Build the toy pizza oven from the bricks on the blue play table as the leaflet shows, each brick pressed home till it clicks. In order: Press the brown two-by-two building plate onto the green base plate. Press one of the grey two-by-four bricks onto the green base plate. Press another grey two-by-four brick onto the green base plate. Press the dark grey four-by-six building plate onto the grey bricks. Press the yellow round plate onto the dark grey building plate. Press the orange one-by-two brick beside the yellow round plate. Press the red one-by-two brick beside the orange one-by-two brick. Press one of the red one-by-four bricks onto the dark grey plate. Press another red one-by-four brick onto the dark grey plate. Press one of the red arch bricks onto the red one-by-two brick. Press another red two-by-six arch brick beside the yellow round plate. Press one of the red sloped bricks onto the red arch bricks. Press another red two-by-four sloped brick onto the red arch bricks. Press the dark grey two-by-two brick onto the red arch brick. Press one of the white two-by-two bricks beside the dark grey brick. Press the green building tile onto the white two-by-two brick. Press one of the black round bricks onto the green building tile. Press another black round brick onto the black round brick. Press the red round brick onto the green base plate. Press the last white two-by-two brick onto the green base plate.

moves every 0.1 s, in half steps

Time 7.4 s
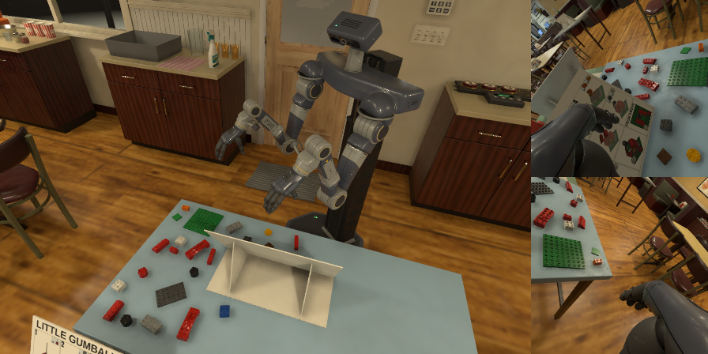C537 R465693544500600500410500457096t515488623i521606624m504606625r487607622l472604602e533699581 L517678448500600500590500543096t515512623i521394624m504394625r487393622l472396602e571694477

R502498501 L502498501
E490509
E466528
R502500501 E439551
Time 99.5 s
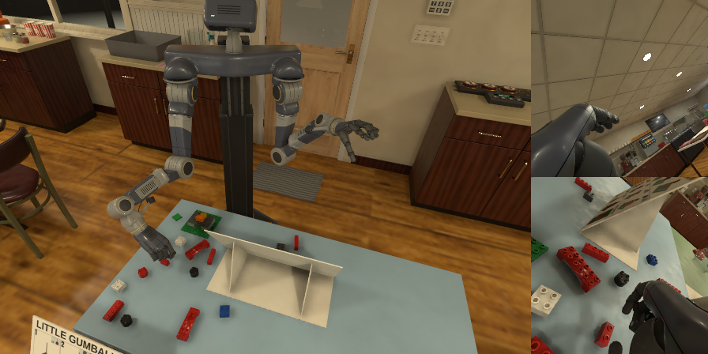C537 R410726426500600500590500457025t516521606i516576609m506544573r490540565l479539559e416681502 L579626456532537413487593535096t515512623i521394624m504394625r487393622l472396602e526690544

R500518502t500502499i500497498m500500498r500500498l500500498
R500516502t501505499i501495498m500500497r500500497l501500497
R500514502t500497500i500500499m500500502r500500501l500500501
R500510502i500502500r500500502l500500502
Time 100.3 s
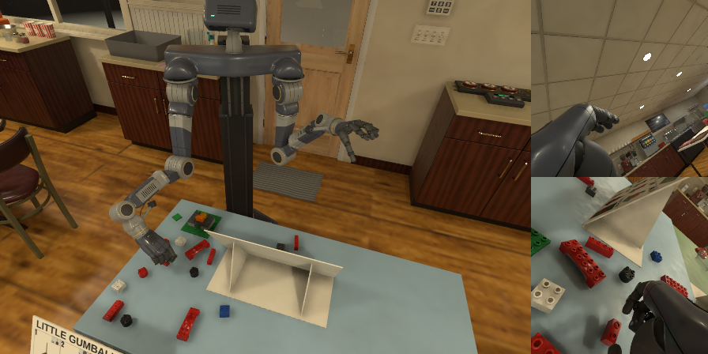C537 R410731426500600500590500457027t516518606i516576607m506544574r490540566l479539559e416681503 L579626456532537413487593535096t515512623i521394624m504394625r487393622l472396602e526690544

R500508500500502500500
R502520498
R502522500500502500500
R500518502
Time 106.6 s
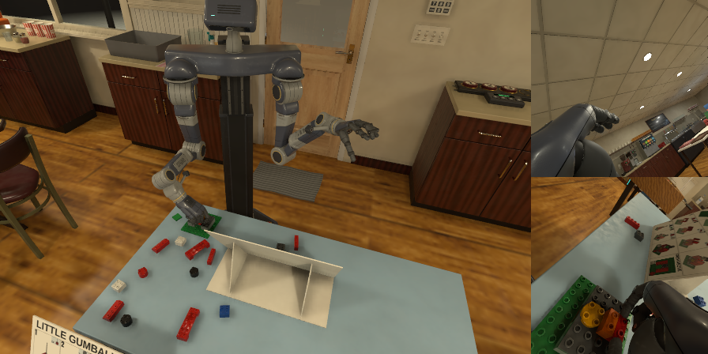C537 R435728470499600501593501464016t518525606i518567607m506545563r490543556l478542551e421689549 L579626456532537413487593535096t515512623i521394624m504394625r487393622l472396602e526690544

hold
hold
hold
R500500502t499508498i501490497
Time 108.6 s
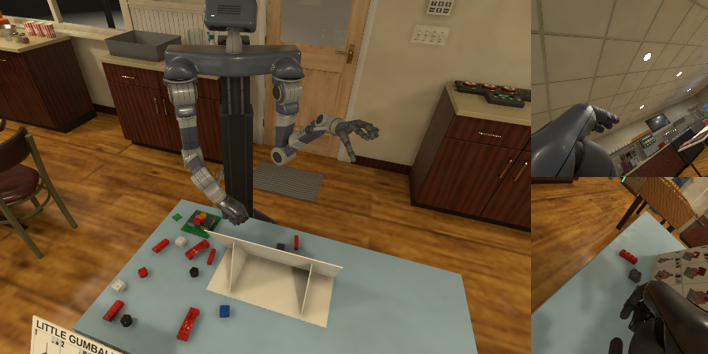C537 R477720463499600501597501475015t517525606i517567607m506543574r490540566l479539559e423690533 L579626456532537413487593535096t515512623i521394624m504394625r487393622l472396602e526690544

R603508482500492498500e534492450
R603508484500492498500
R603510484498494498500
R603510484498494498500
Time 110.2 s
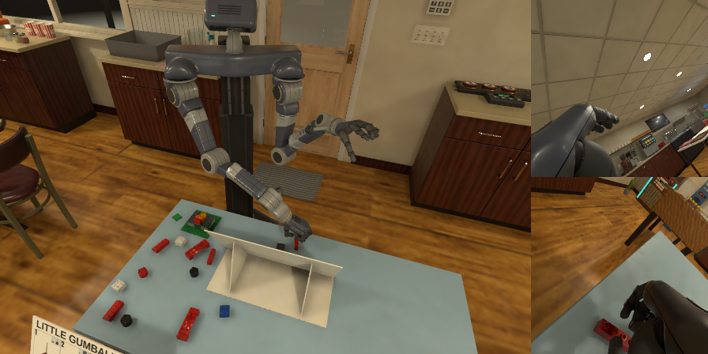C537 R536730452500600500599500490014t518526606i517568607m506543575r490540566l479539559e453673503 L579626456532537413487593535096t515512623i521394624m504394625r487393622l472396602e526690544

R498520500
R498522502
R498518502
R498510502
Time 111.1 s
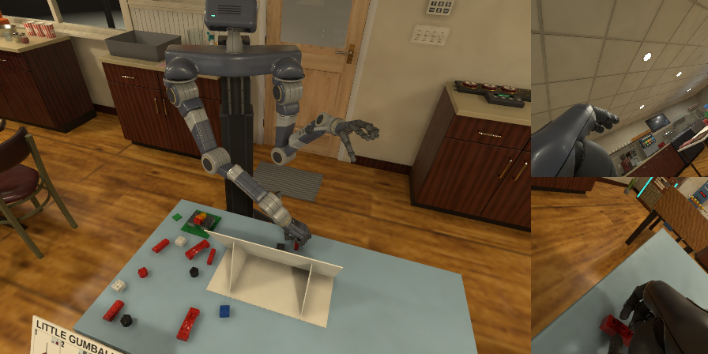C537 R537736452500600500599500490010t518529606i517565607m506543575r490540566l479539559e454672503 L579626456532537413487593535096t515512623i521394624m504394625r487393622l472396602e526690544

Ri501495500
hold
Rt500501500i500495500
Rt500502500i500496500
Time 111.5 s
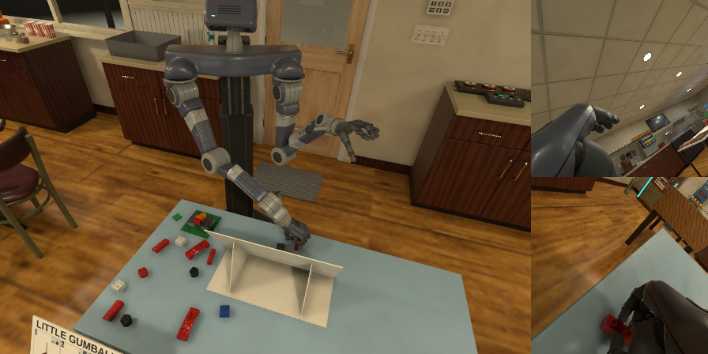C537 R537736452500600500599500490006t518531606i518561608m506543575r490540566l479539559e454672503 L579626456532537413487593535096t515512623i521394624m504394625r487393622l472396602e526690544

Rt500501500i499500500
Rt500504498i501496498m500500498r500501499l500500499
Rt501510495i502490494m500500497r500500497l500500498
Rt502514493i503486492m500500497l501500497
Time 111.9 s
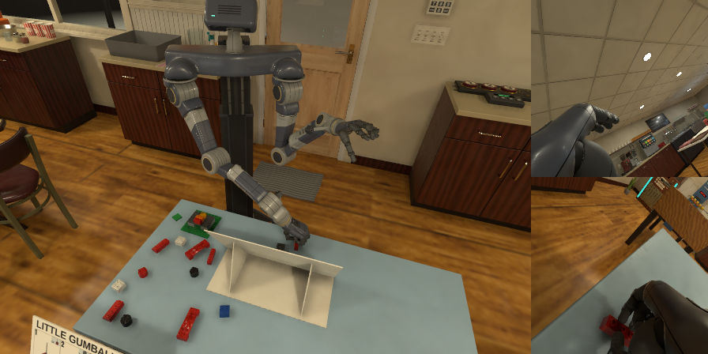C537 R536736452500600500599500490004t518533606i518559608m506543573r490540565l479539558e454672503 L579626456532538413487593535096t515512623i521394624m504394625r487393622l472396602e526690544

Rm500500497r500500497
Rt501515492i503485491m500500497r500500497l501501497
Rm500500497r500500497
Rt501515492m500500497r500500497l500500498
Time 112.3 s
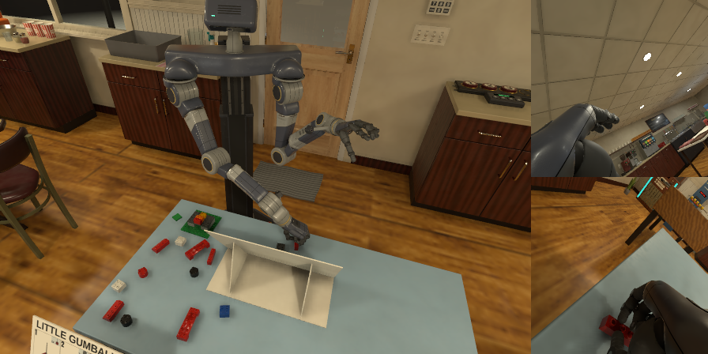C537 R536735452500600500599500490003t518533606i519559608m506543569r491540561l479540555e454672503 L579626456532537413487593535096t515512623i521394624m504394625r487393622l472396602e526690544

R498496502m500500497r500500497l500500498
R496476502
R490454503500502500500m500500497r499501498l500501498
R463450510500504500500
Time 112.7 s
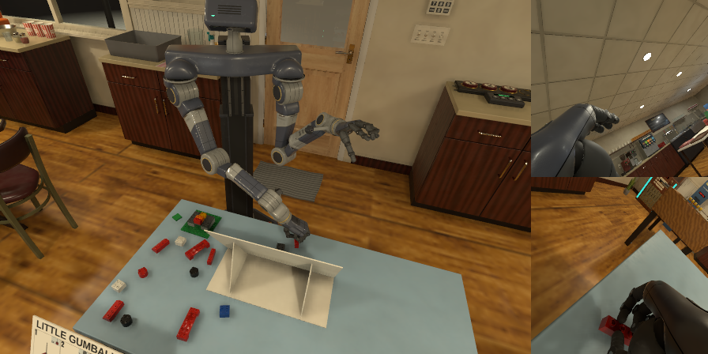C537 R536730452500600499599500489003t518533606i520559608m506543566r491540558l479540553e452673503 L579626456532538413487593535096t515512623i521394624m504394625r487393622l472396602e526690544

R432458520502506500500
R410470525502506500500t502515492i502484491m500501498r500501499l500501499
R401482528500506500500
R397488528500506502500
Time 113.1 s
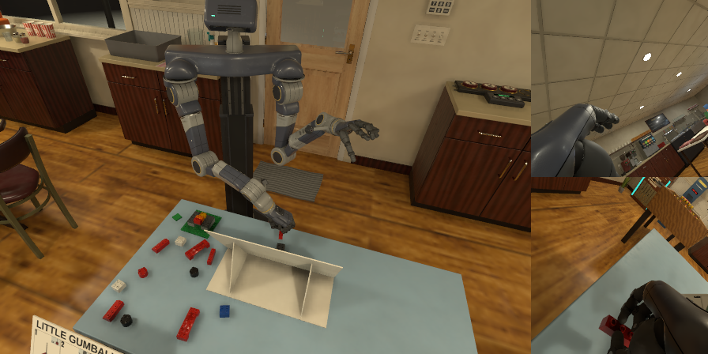C537 R518724457501600499599499484004t518533607i518559608m507544563r490541557l478541552e439683513 L579626456532537413487593535096t515512623i521394624m504394625r487393622l472396602e526690544

R397490528500506502500m500501499r500501499l500501499
R397490528500506502500
R397492528502506502500
R397492528502506502500r500501499
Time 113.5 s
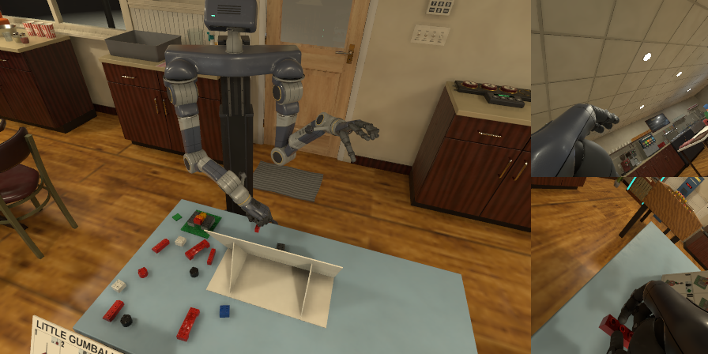C537 R499722462500600499598500480004t518533607i518559608m506545562r490542556l478542551e427689526 L579626456532537413487593535096t515512623i521394624m504394625r487393622l472396602e526690544

R395490530500508500500
R395490530500508500500
R397492528502506502500
R397492528502506502500
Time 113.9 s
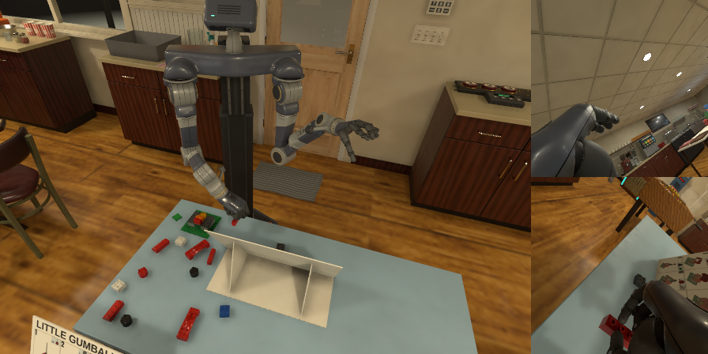C537 R476719469500600499597500474004t518533607i518559608m506545562r490543556l478542551e420690541 L579626456532537413487593535096t515512623i521394624m504394625r487393622l472396602e526690544

R397492528500506502500
R397492528500506502500
R397494528502506502500
R397496528502506502500
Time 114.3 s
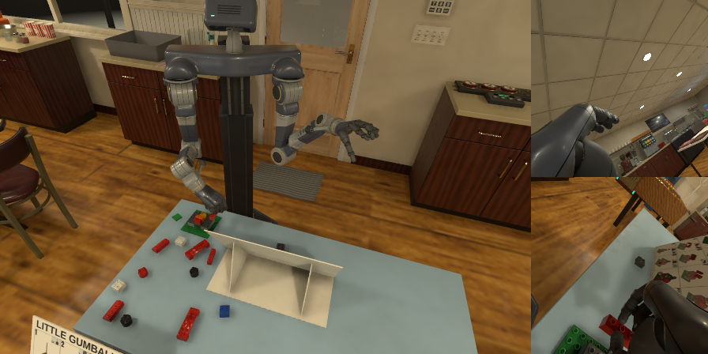C537 R454718475499600500595500469004t518533607i518559608m506545562r490543556l478542551e419689553 L579626456532537413487593535096t515512623i521394624m504394625r487393622l472396602e526690544

R399500528500506500500
R407514527500506500500
R422526523500506502500
R453534514
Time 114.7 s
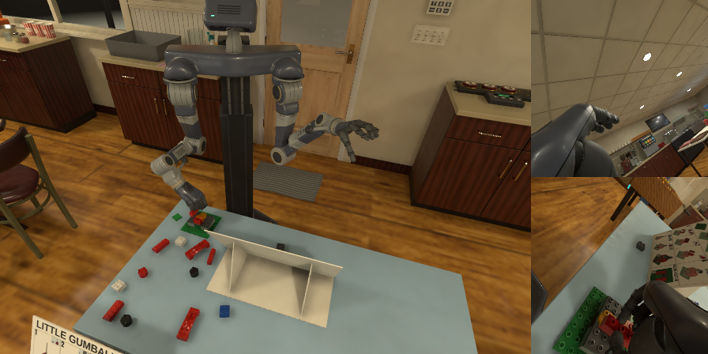C537 R433719481499600500594500465004t518533607i518559608m506545562r490543556l478542551e421688559 L579626456532537413487593535096t515512623i521394624m504394625r487393622l472396602e526690544

R481536506
R494522503
hold
R500500502
hold
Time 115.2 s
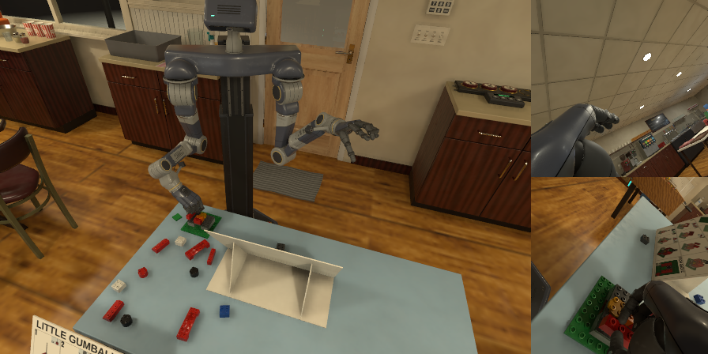C537 R428725482499600500593501464004t519533607i518559608m506545562r490543556l478542551e421687560 L579626456532537413487593535096t515512623i521394624m504394625r487393622l472396602e526690544

hold
R500500500502496500500
R500502500502490500500
R500504500
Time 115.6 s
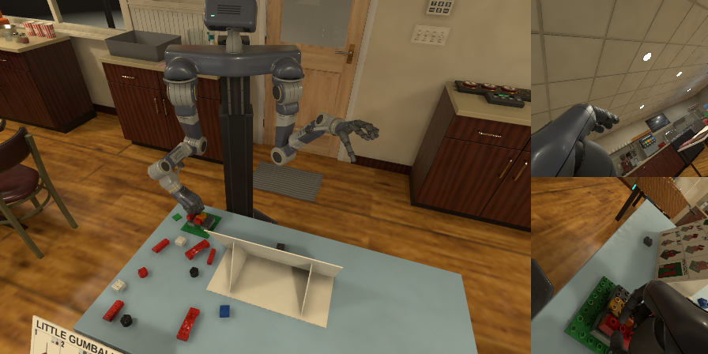C537 R428725482499600501595501468004t519533607i518559608m506545562r490543556l478542551e421688558 L579626456532538413487593535096t515512623i521394624m504394625r487393622l472396602e526690544

R498504500
R498506502500498500500
R500506502
hold
hold
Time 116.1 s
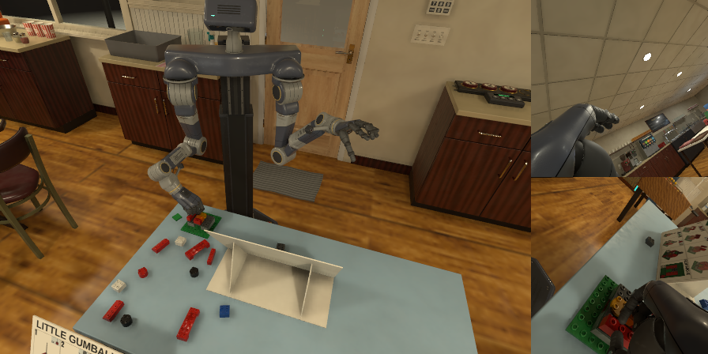C537 R428726482499600501595501469004t518533607i518559608m506545562r490543556l478542551e421688558 L579626456532537413487593535096t515512623i521394624m504394625r487393622l472396602e526690544

R500506502t500515492i504484490
R500510502
R500514502
R500516500
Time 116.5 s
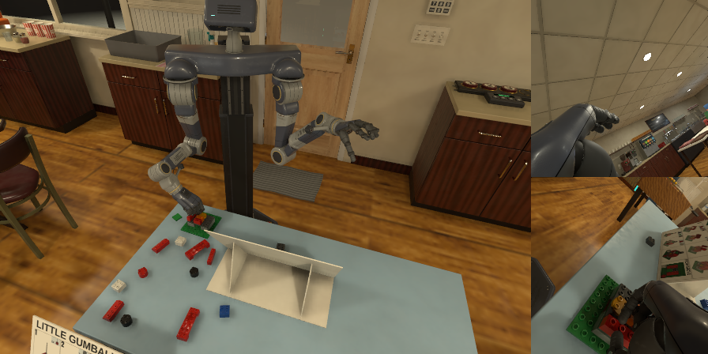C537 R428727482499600500595501469004t518533607i518559608m506545562r490543556l478542551e421688558 L579626456532537413487593535096t515512623i521394624m504394625r487393622l472396602e526690544

R500518500
R500520502
R498524502t501516491i503485491
R498526502
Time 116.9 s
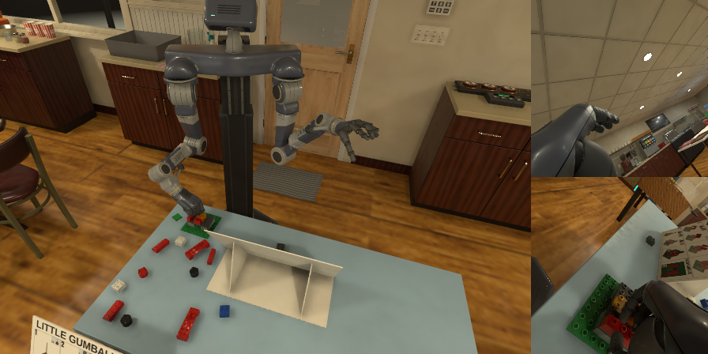C537 R428729482499600500595501469005t518532606i518559607m506545562r490543556l478542551e421688558 L579626456532537413487593535096t515512623i521394624m504394625r487393622l472396602e526690544

hold
hold
R500506504t500512494i501489494
R500494504t500504498i500496498
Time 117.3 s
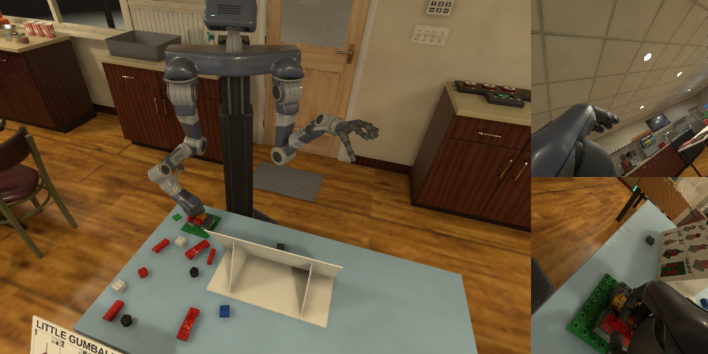C537 R428729481499600500595501469005t519532606i519559607m506545562r490543556l478542551e421688558 L579626456532537413487593535096t515512623i521394624m504394625r487393622l472396602e526690544

R500492504t500499500i500501500
R500492502t501497500i501502499
R500494502t500496500i500503499
R498490502t500496501i500503500
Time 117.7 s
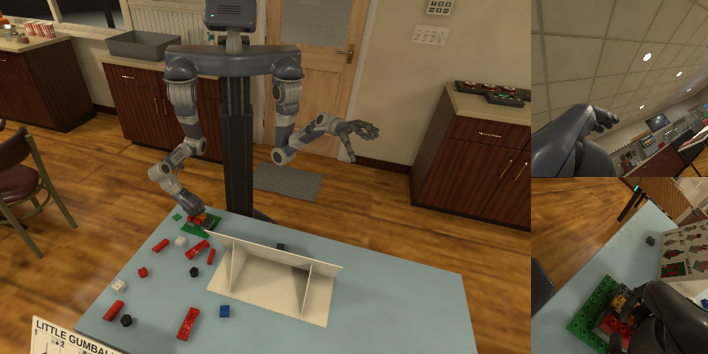C537 R429727482499600501595501469008t519530606i519561607m506545562r490543556l478542551e421688558 L579626456532537413487593535096t515512623i521394624m504394625r487393622l472396602e526690544

R498474502t500498500i500504501m500499502r500499502l500499501
R500454500t499500500i499503501m500498507r500499504l500498504
R500446500m500498507r500498507l501497504
R498452502i499501500m500499507r500499506l501498505
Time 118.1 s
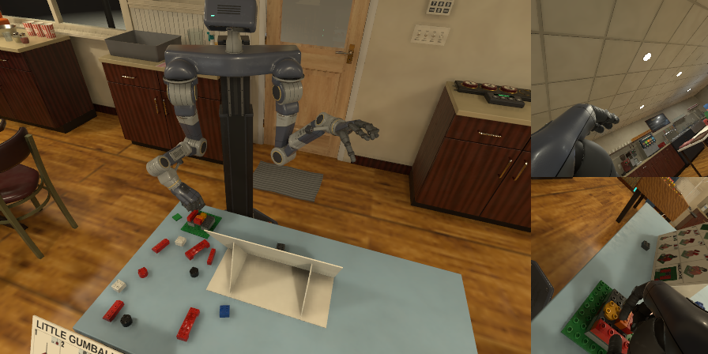C537 R428719482499600501595501469011t519528607i518565608m506543568r490541560l478540554e422688556 L579626456532537413487593535096t515512623i521394624m504394625r487393622l472396602e526690544

R498472502t499500500m500500505
R500490502m500501504r500500502
Rr500500502l500500502
Rm500500502
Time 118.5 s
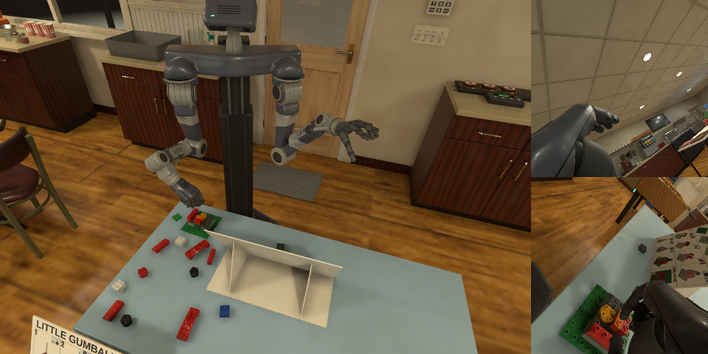C537 R428715482499600501595501469011t518528607i518565608m506544573r490541564l479539558e422689554 L579626456532537413487593535096t515512623i521394624m504394625r487393622l472396602e526690544

Rr500500502l500500502
hold
Rt500499501i499502502
Rt500493509i498509511
Rt501479517i497524517
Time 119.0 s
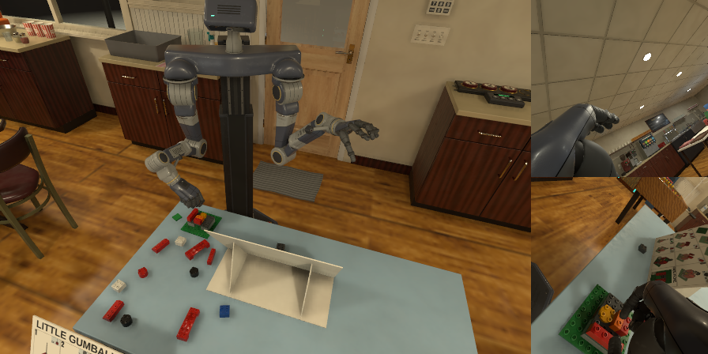C537 R428715482499600501595501469018t518524612i516571615m506543574r490541566l479539559e422689554 L579626456532537413487593535096t515512623i521394624m504394625r487393622l472396602e526690544

Rt500470516i498532514
Rt499470508i500526505l500500501
Rt498479500i501515499
Rt498489498i501506498
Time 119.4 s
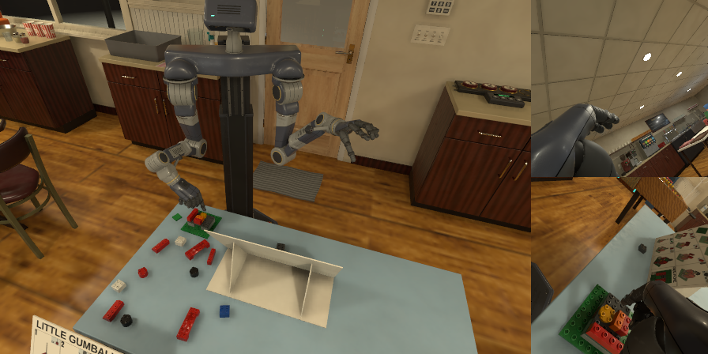C537 R428715482499600501595501469066t517491624i515602625m506543574r490541566l478539560e422689554 L579626456532537413487593535096t515512623i521394624m504394625r487393622l472396602e526690544

Rt498495499
hold
hold
R505486489500508500500t500503501i500498501
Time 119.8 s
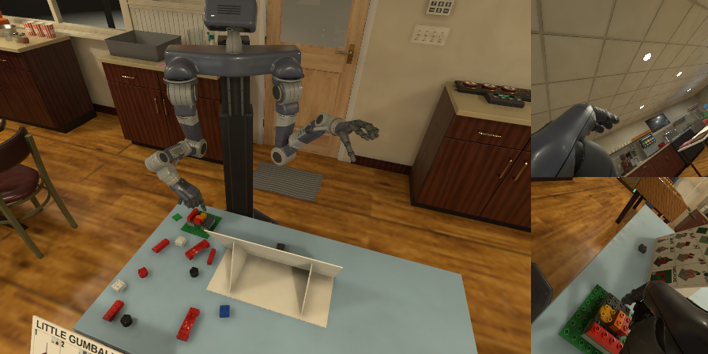C537 R428715481499600501595502468070t515488623i515602625m506543574r490541566l478539560e422689554 L579626456532537413487593535096t515512623i521394624m504394625r487393622l472396602e526690544

R513476474500516500500t500511501i500495500
R523484455500532500500t500513501
R529498442500546498500t500506500i500496500
R533508436498554498500t500503500i500496500
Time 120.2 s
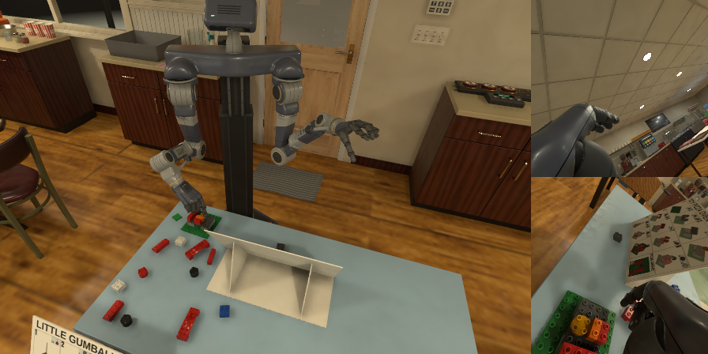C537 R434713470500600501583501444056t515499624i515596625m506543574r490541566l478539560e421689551 L579626456532538413487593535096t515512623i521394624m504394625r487393622l472396602e526690544

R534514434498558500500t500507501i500490501m500500499r500500499l501500499
R536516431498560500500t500502500i500497500m500501500r499500500l501500500
R536518431498558500500t500508501i500494501m500500499r500500499l500500499
R534516432498558500500t500498500i500503500m500500501r500500501l500500501
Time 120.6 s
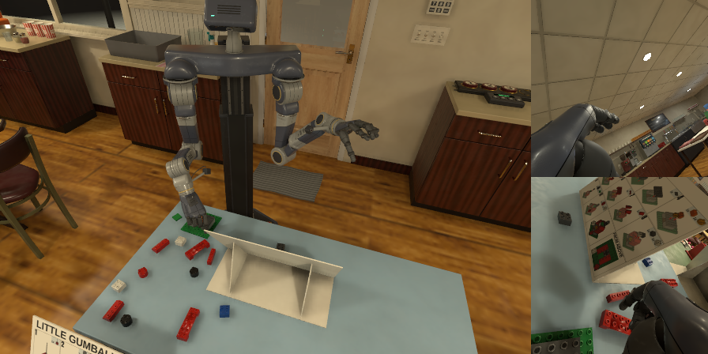C537 R442716455500600502550502414047t515505625i515589626m506544574r490540565l479539559e420690548 L579626456532537413487593535096t515512623i521394624m504394625r487393622l472396602e526690544

R534516432498560500500
R536518431496560500500t500496499
R534518432496558500500
R531520438498554500500l500500499
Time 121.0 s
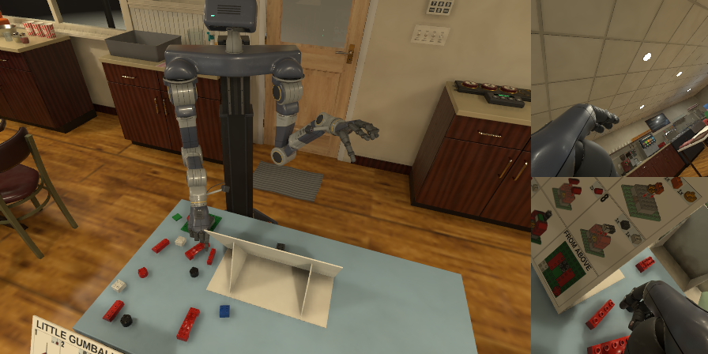C537 R448720441500600501513501401051t515502624i515592626m506543575r490540566l479539560e421690538 L579626456532537413487593535096t515512623i521394624m504394625r487393622l472396602e526690544

R528522446498548500500m500500499
R520524463498536500500
R512524480498522500500
R503516494498510500500
